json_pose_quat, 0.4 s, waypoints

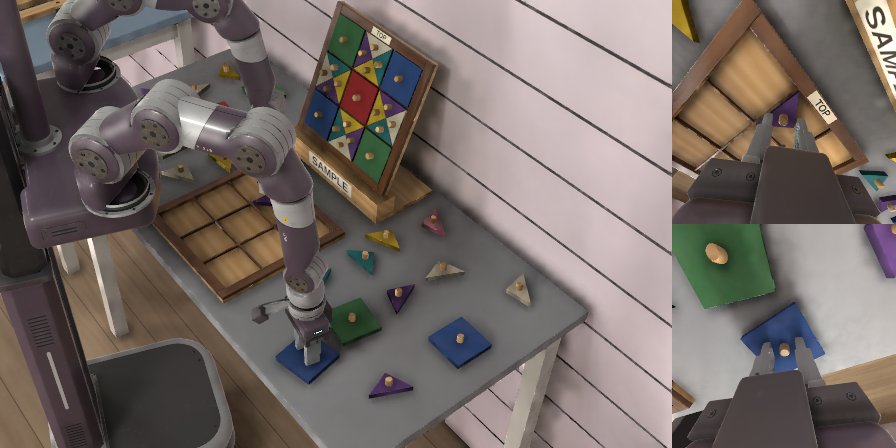R 340 -419 26, 0 0 -100, 12 -99 0, 32. L 400 26 52, 0 1 -100, 85 -53 0, 32. Base. Camera 29 -1441 1389, 24 68 -69, 95 -33 1
{"right": {"position": [0.340, -0.419, 0.026], "rotation": [0.000, -0.998, -0.059, -0.001], "gripper": 0.032}, "left": {"position": [0.400, 0.026, 0.052], "rotation": [0.002, -0.875, -0.485, -0.002], "gripper": 0.032}, "base": [0.000, 0.000, 0.000]}

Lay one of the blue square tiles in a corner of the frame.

{"left": {"position": [0.400, 0.027, 0.062], "rotation": [0.003, -0.875, -0.485, -0.001]}}
